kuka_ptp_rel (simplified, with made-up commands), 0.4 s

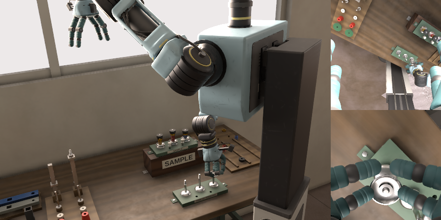R joints 46 32 -111 112 52 -73 -12, 160 -96 67, -27 -6 -96, -26 97 1, 7, tips 19 -12 106, 19 11 106, -19 21 110, -19 -21 110. L joints 131 5 -128 43 -40 101 -62, 559 116 606, 0 0 -100, 0 -100 0, 112, tips 19 66 131, 19 -66 131, -19 -66 131, -19 66 131. Torso joints 833. Base. Camera -323 847 777, 57 -73 -37, -80 -59 -5

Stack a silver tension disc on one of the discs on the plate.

R: PTP_REL {A1 -2.47, A2 -2.17, A3 -0.49, A4 -6.38, A5 -0.94, A6 3.29, A7 -2.04}
R: GRIP(6.7)
